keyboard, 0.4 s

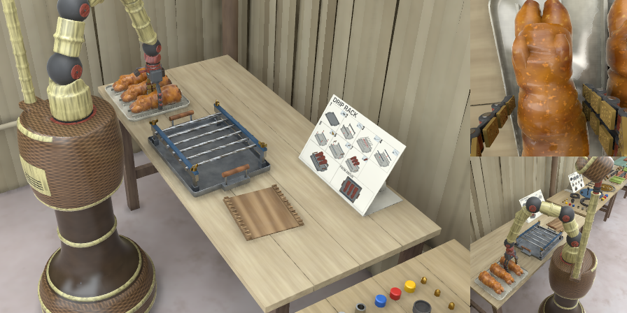R -368 1425 2422, 0 100 -1, -43 1 90, 98. Base. Camera 1462, 0 58 81, 100 0 0

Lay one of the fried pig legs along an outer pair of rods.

> f3
